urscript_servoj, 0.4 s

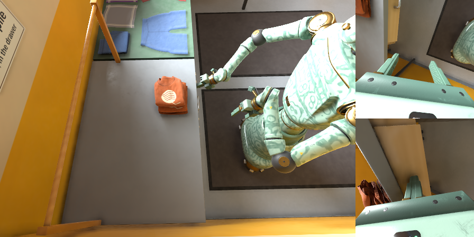R joints 54 31 -82 71 9 -46 8, 638 -216 736, 79 0 -62, -62 1 -79, 0. L joints 67 28 -78 124 89 -128 42, 424 80 911, 38 1 -92, -92 -1 -38, 80. Torso joints 313. Base. Camera 755 541 1896, 0 -41 -91, -100 1 -1
servoj([0.9476, 0.5374, -1.4341, 1.2332, 0.1635, -0.8012, 0.1329]) # right
rq_move(255) # right
servoj([1.1774, 0.4833, -1.3586, 2.1667, 1.5478, -2.2363, 0.7410]) # left
rq_move(69) # left
set_torso([0.313])
set_base([0.000, 0.000, 0.0000])

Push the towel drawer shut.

servoj([0.9541, 0.5245, -1.4309, 1.2017, 0.1576, -0.7904, 0.1315]) # right
servoj([1.1770, 0.4822, -1.3583, 2.1641, 1.5473, -2.2355, 0.7390]) # left
set_base([0.000, 0.000, -0.0006])
